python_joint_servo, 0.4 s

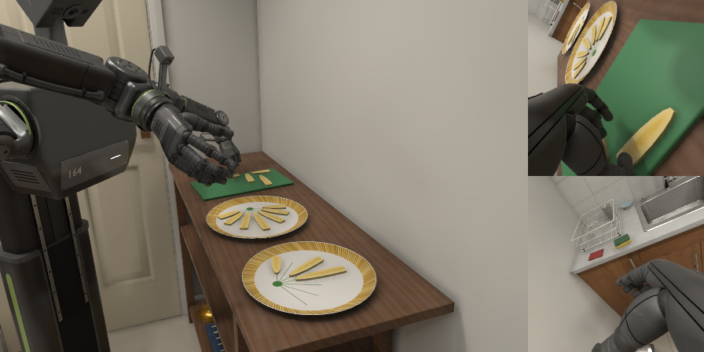R joints 141 41 -127 130 -126 69 10, 532 -126 1206, 73 53 -43, 47 -85 -25, 81, tips 13 -10 103, 18 89 104, 3 90 105, -11 90 102, -24 88 86. L joints 102 123 -130 52 142 -78 -139, 62 682 856, 16 14 -98, -66 75 0, 27, tips 13 -12 90, 13 -67 91, 5 -36 62, -9 -34 56, -18 -33 50. Torso joints 748. Base. Camera 851 -660 1379, -41 85 -33, 90 43 -3
right.servo_j([2.460, 0.707, -2.223, 2.277, -2.191, 1.202, 0.166])
right.gripper.move(0.081)
right.move_thumb(0.013, -0.010, 0.103)
right.move_index(0.018, 0.089, 0.104)
right.move_middle(0.003, 0.090, 0.105)
right.move_ring(-0.011, 0.090, 0.102)
right.move_little(-0.024, 0.088, 0.086)
left.servo_j([1.777, 2.152, -2.267, 0.904, 2.485, -1.362, -2.421])
left.gripper.move(0.027)
left.move_thumb(0.013, -0.012, 0.090)
left.move_index(0.013, -0.067, 0.091)
left.move_middle(0.005, -0.036, 0.062)
left.move_ring(-0.009, -0.034, 0.056)
left.move_little(-0.018, -0.033, 0.050)
torso.move(0.748)
base.move(0.000, 0.000, 0.000)

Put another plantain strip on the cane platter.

left.servo_j([1.866, 2.143, -2.328, 0.812, 2.458, -1.386, -2.441])
left.gripper.move(0.026)
left.move_ring(-0.009, -0.034, 0.055)
